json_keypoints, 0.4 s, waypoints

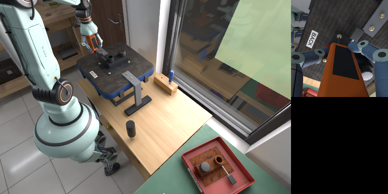R 302 221 379, 2 0 -100, 100 0 2, 41, tips 0 -28 145, 32 8 146, -18 18 145. Base. Camera 13 -590 916, 40 46 -79, 76 -65 0
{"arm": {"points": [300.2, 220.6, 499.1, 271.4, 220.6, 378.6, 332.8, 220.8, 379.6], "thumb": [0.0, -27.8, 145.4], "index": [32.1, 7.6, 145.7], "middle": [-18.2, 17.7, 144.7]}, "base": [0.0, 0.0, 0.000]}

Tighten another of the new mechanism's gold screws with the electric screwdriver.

{"arm": {"points": [301.1, 221.2, 492.1, 278.8, 220.6, 371.9, 325.8, 220.7, 372.3], "thumb": [0.0, -3.4, 133.9], "index": [-6.4, -3.8, 126.7], "middle": [6.6, -3.3, 127.6]}, "base": [0.0, -0.1, 0.000]}
